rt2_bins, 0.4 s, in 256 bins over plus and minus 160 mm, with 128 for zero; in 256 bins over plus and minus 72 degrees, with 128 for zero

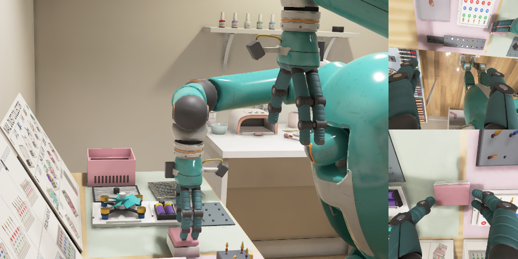R 489 57 59, 1 -2 -100, 2 100 -2, 71, tips 0 -44 145, 12 43 147, -12 44 147. L 383 302 319, 0 0 -100, 0 -100 0, 126, tips 0 75 145, 12 -74 147, -12 -74 147. Base. Camera 746 1070 481, -25 -95 -21, -97 25 4

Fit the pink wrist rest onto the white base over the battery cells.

0 128 128 126 128 128 129 91 128 122 128 128 134 128 128 134 128 128 128 128 128 128 128 0 128 128 128 128 128 128 128 128 128 128 128 128
